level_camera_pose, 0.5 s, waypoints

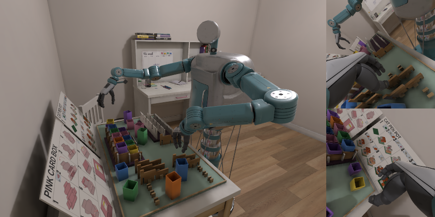R -360 399 1079, 0 100 0, -63 0 -77, 63, tips 15 8 124, 24 85 125, 7 85 125. L 89 456 673, 0 100 0, 44 0 -90, 26, tips 15 -26 124, 24 -67 126, 6 -67 125. Base. Camera 564, 1 37 93, 100 -2 0
R410600520500600500437500423063t500500500i500500500m500500500 L522614418500600500544500410026t500500500i500500500m500500500 B500500500

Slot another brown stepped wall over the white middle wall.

R410601520499600500437500423062 L522616418500600500544500410026 B500500499
